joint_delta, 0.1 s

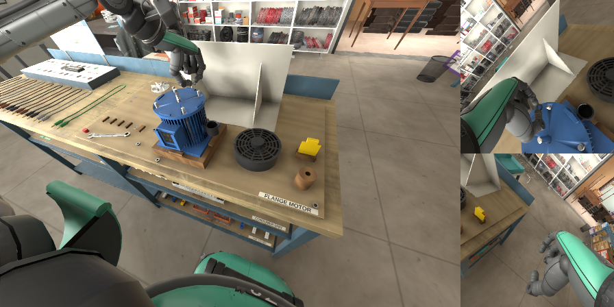R joints 124 95 -77 128 97 -88 25, 382 -328 276, 1 0 -100, 99 17 1, 24, tips 16 20 106, 17 74 107, 7 43 74, -10 40 66, -21 39 60. L joints 127 79 -101 116 89 -70 23, 491 288 207, -1 0 -100, -96 27 1, 2, tips 17 -34 106, 18 -59 108, 7 -44 67, -10 -41 60, -21 -40 54. Torso joints 227. Base. Head 21 43. Camera 138 30 412, 58 26 -77, 36 -93 -5

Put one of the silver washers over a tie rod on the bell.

R500500500500500500500499t500500500i499500500m500500500r500500499l500500499 L495498498508493506511498t500498499i500503499m500500500r500500500l500500500 B500500500
